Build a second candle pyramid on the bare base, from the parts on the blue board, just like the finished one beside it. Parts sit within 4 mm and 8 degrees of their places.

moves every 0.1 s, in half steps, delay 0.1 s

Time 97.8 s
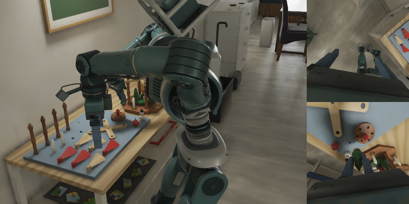C526 R456679637528594519443500582025e503591647 L459620441500600500488500599110e516551394

R464444515500566498500
R464446515500568498500
R466446514502568500500
R468444516502568500500
R472444518500566500500
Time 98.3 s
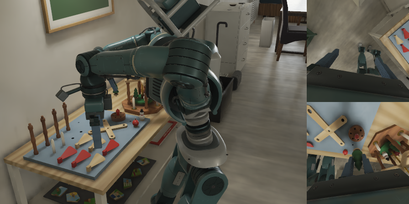C526 R447664641534594499502500600025e502596647 L459620441500600500488500599110e516551394

R480444519500566500500
R491444523502568500500
R502444528502568500500
R510444529500568500500
R514444530500568500500
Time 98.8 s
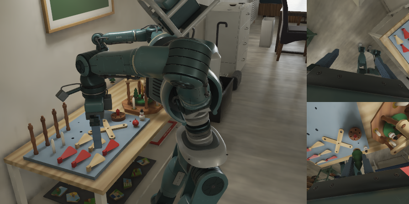C526 R444649647527594479560500580025e502594647 L459620441500600500488500599110e516551394

R514444532500566500500e532450498
R514444534500566500500e532454496
R514444534500568500500e533454494
R515444536502568498500
R515442536502566500500
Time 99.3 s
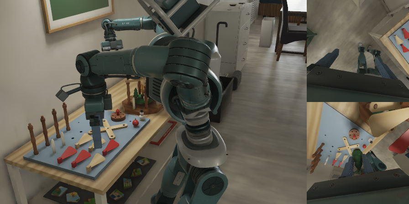C526 R448634656510594467595501530025e511580646 L459620441500600500488500599110e516551394

R515442536500566500500
R515446536500566500500
R512454531500556500500
R507464525500544500500
R504480514500524500500
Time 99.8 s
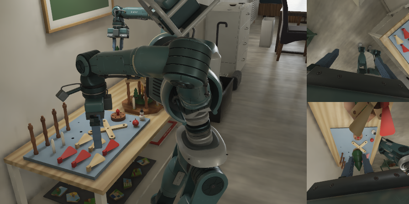C526 R451621665491594468597501474025e519570643 L459620441500600500488500599110e516551394

hold
R500500500
R500500500500500500500
hold
B499498500
B497495500
B494492500
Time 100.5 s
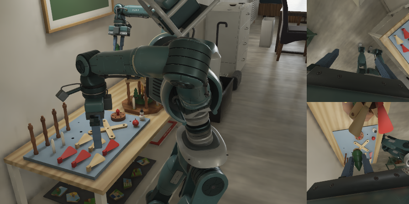C526 R451619666488594468594501467025e520568643 L459620441500600500488500599110e516551395

B492488500
B490485500
B488482500
B486479500
B484476500
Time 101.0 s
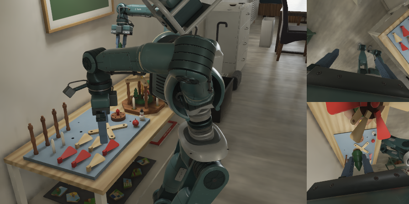C526 R455619673488594468594501467025e524568650 L463620448500600500488500599110e520551402

B483473500
B481471500
B480468500
B478467500
B477465500
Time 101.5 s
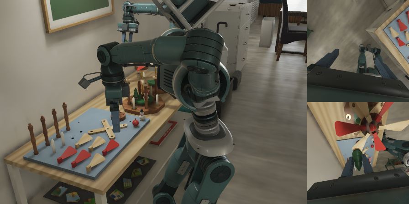C526 R463619689488594468594501467025e532568665 L471620464500600500488500599110e528551417

B475463500
B475462500
B474461500
B474460500
B474460500
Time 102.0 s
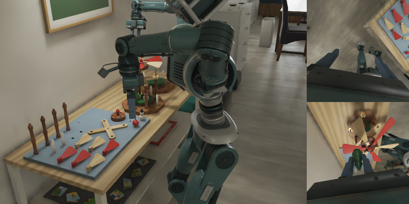C526 R473619710488594468594501467025e542568686 L482620485500600500488500599110e538551438

B474460500
B474460500
B474460500
B474461500
B475462500
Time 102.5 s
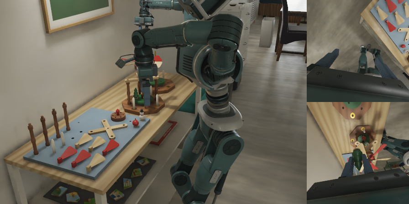C526 R485619733488594468594501467025e554568709 L493620507500600500488500599110e550551461

B476463500
B477465500
B478467500
B480470500
B481472500
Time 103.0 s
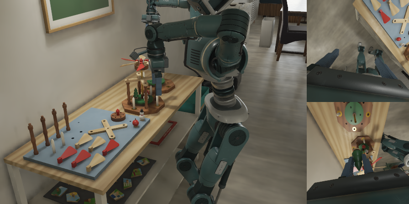C526 R495619753488594468594501467025e564568729 L503620528500600500488500599110e560551481

B483474500
B485476500
B487480500
B489483500
B491486500
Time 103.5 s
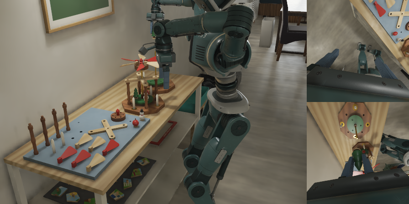C526 R502619768488594468594501467025e571568743 L510620542500600499488501599110e567551496

B493489500
B495493500
B497496500
hold
hold
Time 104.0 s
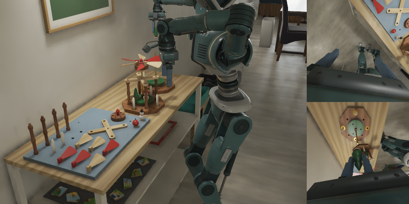C526 R505619773488594468594501467025e574568749 L513620548500600499488500599110e570551501

hold
hold
hold
R514518514
R526540531
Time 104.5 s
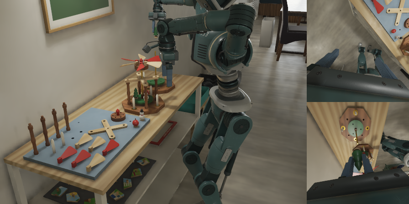C526 R505619773488594468595501467025e574568749 L513620548500600500488500599110e570551501

R540564547
R545580555
R532594542
R508602519
R483604490
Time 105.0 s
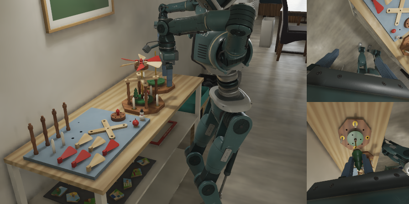C526 R514639784488594468594501467025e575574751 L513620548500600500488500599110e570551501

R464598470
R463582466
R475562475
R486534488
R496512497
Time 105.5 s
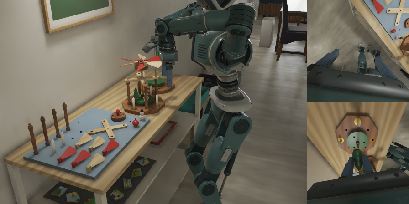C526 R507661778488594468595500467025e569581753 L513620548500600500488500599110e570551501

hold
hold
hold
R491528491
R482562484
R480600482
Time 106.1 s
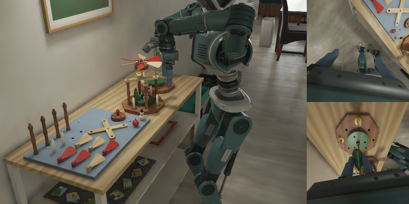C526 R506663777488594468594501467025e568583753 L513620548500600500488500599110e570551501

R487616490
R493608495
R498582498502500500500
R500544500
hold
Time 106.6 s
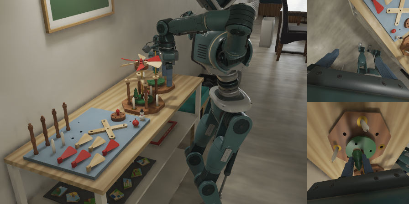C526 R503689775489594468595500467025e559596754 L513620548500600500488500599110e570551501

hold
hold
R500500500
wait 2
R500502502
R503504506
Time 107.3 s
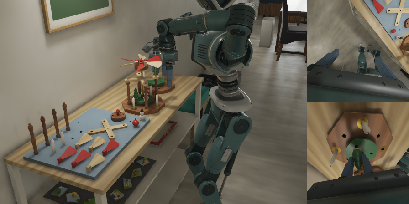C526 R503691775489594469595501467025e558597754 L513620548500600500488500599110e570551501

R505506507
R505506507
R501508504
R500512500
R500512500
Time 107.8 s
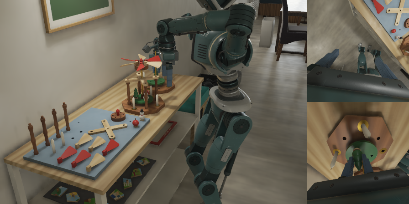C526 R503692776489594468595500468025e557598754 L513620548500600500488500599110e570551501

R500512500
R500512500
R500510500
hold
hold
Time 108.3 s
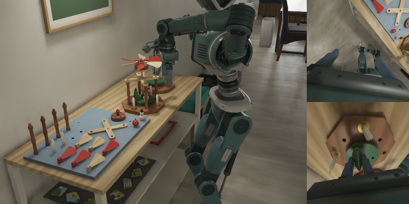C526 R503695776489594469595501467025e556600753 L513620548500600500488500599110e570551501

R500502498500500500513
hold
hold
hold
R500496502
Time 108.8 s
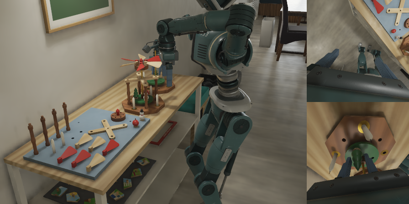C526 R503695776489594469595501467038e556600753 L513620548500600500488500599110e570551501

R503478510
R506452517500500500514
R506424517
R504404514
R504392512
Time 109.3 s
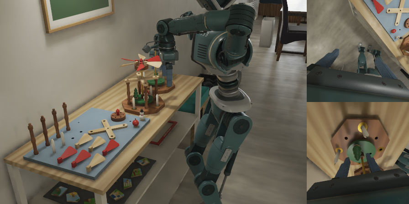C526 R505684779489594469594501467052e559595754 L513620548500600500488500599110e570551501

R503386510e538454497
R505384505500498500500e536460497
R506384501500494500500
R512388486500484500500
R517390472498474500500
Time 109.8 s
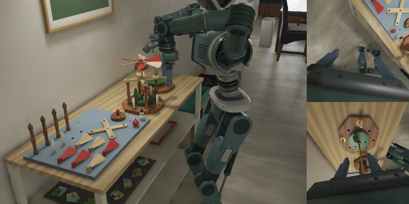C526 R506653781489594469595501470052e568583753 L513620548500600500488500599110e570551501

R524398455498462500500
R533408443498454500500
R531428444498454500500
R524448453498460500500
R514474470500476498500e514494496
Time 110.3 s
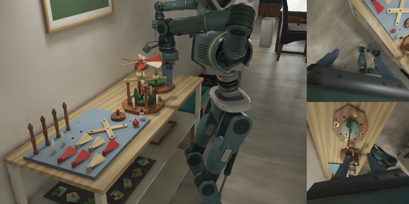C526 R513630768501594467600501506052e577572750 L513620548500600500488500599110e570551501

hold
hold
R500502500498500500500
R500500500
hold
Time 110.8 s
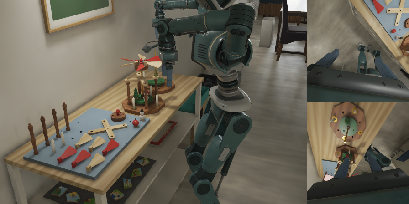C526 R515628766504594467599500513052e579571749 L513620548500600500488500599110e570551501

hold
B502503501
B506508504
B511515507
B515521509
B519527511
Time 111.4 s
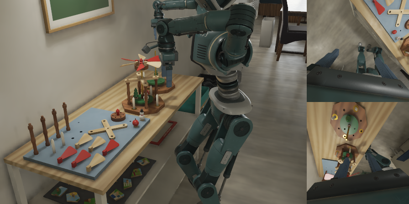C526 R512628762504594467599501514052e576571746 L512620544500600499487501599110e569551498

B522531513
B524534515
B525535516
B525536516
B525535515
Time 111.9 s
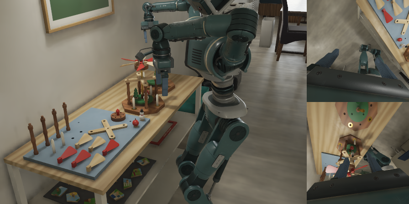C526 R495628740506594467598501519052e560571728 L507620522500600500482500598110e566551479

B524534514
B522530513
B519526512
B515521510
B511515507
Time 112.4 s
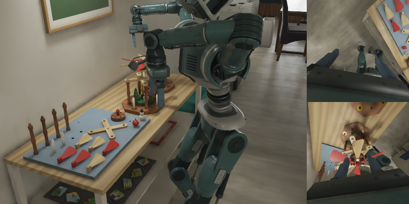C526 R479628716508594468597500524052e545571708 L502620500500600500477500597110e564551460

B506509504
B503504502
B505505502
B512511506
B520519510
